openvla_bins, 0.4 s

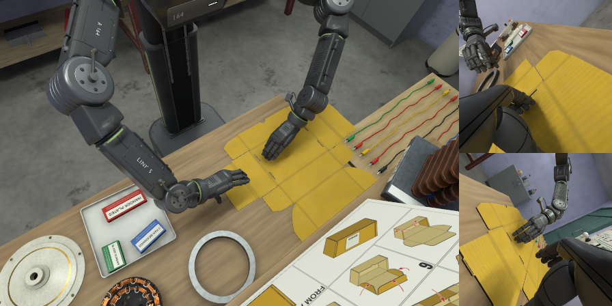R 4 102 752, 45 44 78, 67 -74 3, 81, tips 13 -10 103, 18 89 104, 3 90 105, -11 90 102, -24 88 86. L 158 -22 895, -3 54 84, 79 -50 36, 81, tips 12 11 103, 18 -89 104, 2 -90 105, -11 -90 102, -24 -88 86. Base. Camera 778, 6 -48 -88

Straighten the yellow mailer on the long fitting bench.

128 128 128 128 128 128 255 128 128 128 128 128 128 128 128 128 128 128 128 128 128 128 100 124 128 128 128 128 255 129 128 128 128 128 128 129 128 127 128 128 128 128 128 128 128 128 128
